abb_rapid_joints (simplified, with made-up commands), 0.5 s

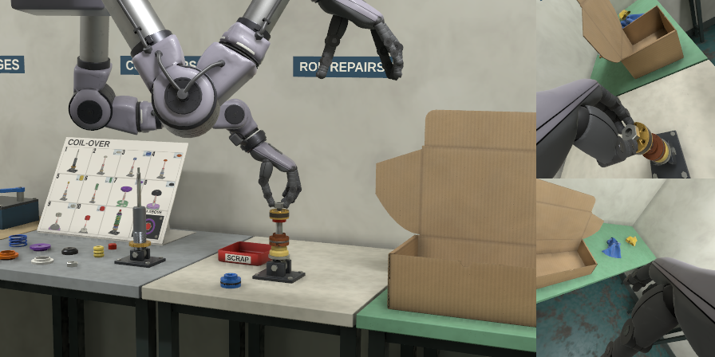R joints 23 16 126 -163 111 -170, 479 -199 1262, 0 0 -100, 100 0 0, 96, tips 15 -12 123, 26 105 124, 5 106 125, -16 106 122, -40 102 103. L joints -12 16 103 21 -55 -8, 415 335 958, -1 -1 -100, -98 18 1, 17, tips 14 -31 124, 22 -64 126, 5 -62 124, -12 -57 122, -30 -58 109. Torso joints 768. Base. Camera 182 -1601 1286, 11 98 -14, 99 -11 0
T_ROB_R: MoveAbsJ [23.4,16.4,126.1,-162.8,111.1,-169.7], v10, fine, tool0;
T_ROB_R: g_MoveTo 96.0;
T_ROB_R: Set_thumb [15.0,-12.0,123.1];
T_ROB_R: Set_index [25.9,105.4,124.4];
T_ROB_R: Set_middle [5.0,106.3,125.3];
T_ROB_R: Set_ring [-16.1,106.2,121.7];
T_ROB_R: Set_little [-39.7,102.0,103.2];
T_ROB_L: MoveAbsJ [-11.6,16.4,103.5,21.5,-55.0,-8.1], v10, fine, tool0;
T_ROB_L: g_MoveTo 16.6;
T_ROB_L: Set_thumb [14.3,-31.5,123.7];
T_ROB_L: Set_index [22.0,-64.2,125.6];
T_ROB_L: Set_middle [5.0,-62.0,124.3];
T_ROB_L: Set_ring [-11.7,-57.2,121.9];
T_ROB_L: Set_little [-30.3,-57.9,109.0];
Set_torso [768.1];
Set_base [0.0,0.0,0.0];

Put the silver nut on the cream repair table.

T_ROB_R: MoveAbsJ [23.3,16.3,126.2,-163.0,111.1,-169.8], v10, fine, tool0;
T_ROB_L: MoveAbsJ [-6.1,-2.7,93.6,-34.6,-67.0,60.9], v500, fine, tool0;
T_ROB_L: g_MoveTo 1.7;
T_ROB_L: Set_thumb [17.1,-48.9,117.7];
T_ROB_L: Set_index [21.0,-49.2,120.6];
T_ROB_L: Set_middle [5.0,-58.7,122.6];
T_ROB_L: Set_ring [-11.3,-57.8,121.8];
T_ROB_L: Set_little [-30.7,-57.7,109.0];
Set_base [-0.1,0.2,0.0];
